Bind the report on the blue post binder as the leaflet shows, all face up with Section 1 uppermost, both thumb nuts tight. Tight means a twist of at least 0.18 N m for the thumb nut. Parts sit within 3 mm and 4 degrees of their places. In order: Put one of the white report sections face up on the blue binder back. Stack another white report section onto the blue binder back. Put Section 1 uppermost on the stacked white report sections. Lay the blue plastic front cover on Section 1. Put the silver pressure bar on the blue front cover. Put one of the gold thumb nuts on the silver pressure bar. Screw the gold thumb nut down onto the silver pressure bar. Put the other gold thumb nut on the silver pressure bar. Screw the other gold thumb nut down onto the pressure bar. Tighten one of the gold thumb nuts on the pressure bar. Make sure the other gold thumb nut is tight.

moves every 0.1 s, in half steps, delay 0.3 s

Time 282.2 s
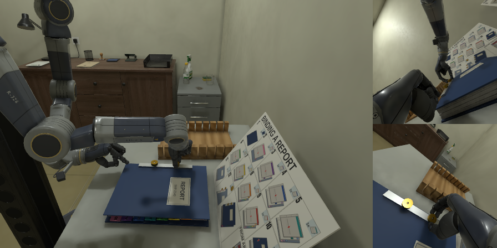C529 R490628406500600500509500600017t515531624i524564625m506562624r490543556l478542551e418572359 L444628405580559513442581491000t521456580i518452625m506457574r490460566l478461560e370580461

L497514501500500500500
L501512503
Li500505498
Li500506498
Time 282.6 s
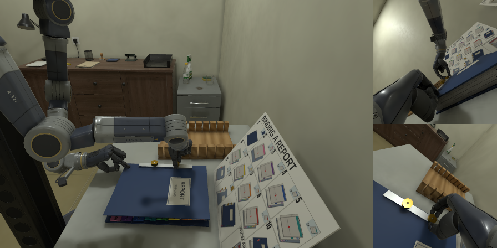C529 R490628406501600500509500600017t515531624i524564625m506562624r490543556l478542551e418572359 L443633405580558513442581490000t521456580i517448626m506457574r490460566l478461560e368579456

Rt505526490i498485495 Li501509497
R497500501499506502500 Li502512496
R497500501499514502500
R496498500500528500500 Li502513496
